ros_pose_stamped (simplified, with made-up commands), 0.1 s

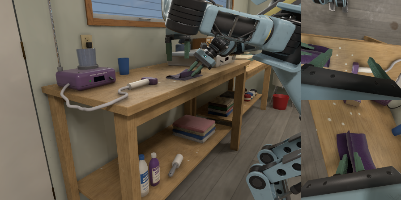R 494 67 887, 54 44 -71, 82 -10 56, 20. L 453 262 987, -1 0 -100, 11 99 0, 110. Camera -20 1035 1064, 61 -74 -28, -78 -63 -4
right_pose: {position: {x: 0.4944, y: 0.0668, z: 0.8867}, orientation: {x: 0.639, y: 0.670, z: 0.374, w: 0.049}}
right_gripper: {position: 0.0202}
left_pose: {position: {x: 0.4534, y: 0.2624, z: 0.9875}, orientation: {x: -0.058, y: -0.998, z: 0.000, w: 0.005}}
left_gripper: {position: 0.1100}

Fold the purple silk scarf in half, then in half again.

right_pose: {position: {x: 0.4944, y: 0.0672, z: 0.8862}, orientation: {x: 0.639, y: 0.671, z: 0.374, w: 0.049}}
right_gripper: {position: 0.0209}
left_pose: {position: {x: 0.4533, y: 0.2626, z: 0.9874}, orientation: {x: -0.058, y: -0.998, z: 0.000, w: 0.005}}
